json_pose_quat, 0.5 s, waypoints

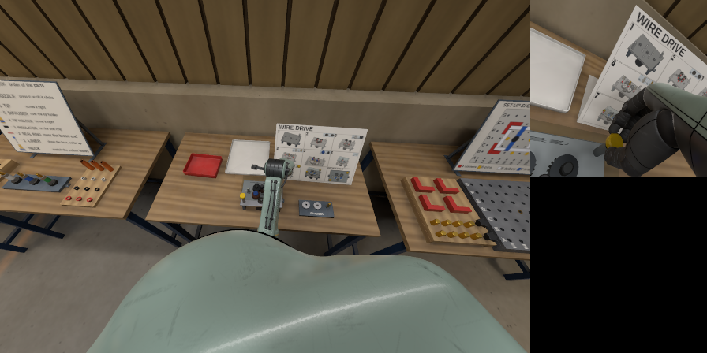R 502 -317 147, -1 0 -100, 61 -79 -1, 19, tips 20 36 148, 31 75 150, 7 74 149, -14 51 67. Base. Head -26 56. Camera 94 -31 888, 50 -25 -83, -44 -90 0
{"arm": {"position": [0.502, -0.317, 0.147], "rotation": [0.002, -0.946, -0.323, 0.006], "gripper": 0.019, "thumb": [0.020, 0.036, 0.148], "index": [0.031, 0.075, 0.150], "middle": [0.007, 0.074, 0.149], "ring": [-0.014, 0.051, 0.067]}, "base": [0.000, 0.000, 0.000], "head": [-0.458, 0.979]}

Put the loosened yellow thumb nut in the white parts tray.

{"arm": {"position": [0.503, -0.318, 0.150], "rotation": [0.001, -0.776, -0.631, -0.002], "gripper": 0.004, "thumb": [0.020, 0.056, 0.142], "index": [0.029, 0.064, 0.147], "middle": [0.007, 0.066, 0.146], "ring": [-0.013, 0.051, 0.067]}, "head": [-0.455, 0.979]}
